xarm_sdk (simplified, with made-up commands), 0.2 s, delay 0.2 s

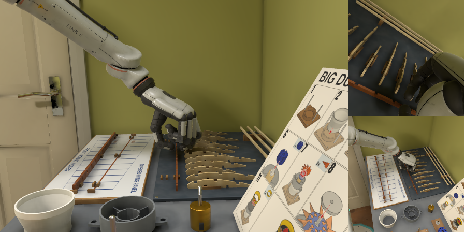R 669 212 15, 0 0 -100, 96 -29 0, 2, tips 24 50 155, 25 84 157, 9 61 105, -14 57 94, -30 55 84. Base. Camera 535 -631 288, 15 97 -19, 99 -16 -3
arm.set_servo_cartesian([668.8, 212.0, 15.4, -179.8, -0.1, 73.1])
arm.set_gripper_position(10)
arm.move_thumb(24.3, 49.7, 154.7)
arm.move_index(25.5, 83.7, 156.9)
arm.move_middle(9.2, 61.4, 105.0)
arm.move_ring(-14.1, 57.4, 93.5)
arm.move_little(-30.1, 55.2, 84.3)
base.move(0.0, 0.0, 0.0)

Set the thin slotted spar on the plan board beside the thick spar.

arm.set_servo_cartesian([668.9, 211.7, 7.1, -179.8, -0.1, 73.1])
arm.set_gripper_position(8)
arm.move_thumb(24.4, 49.3, 154.7)
arm.move_index(25.4, 83.3, 156.7)
arm.move_middle(9.2, 61.5, 105.3)
arm.move_ring(-14.2, 57.5, 93.6)
arm.move_little(-29.7, 55.1, 84.2)
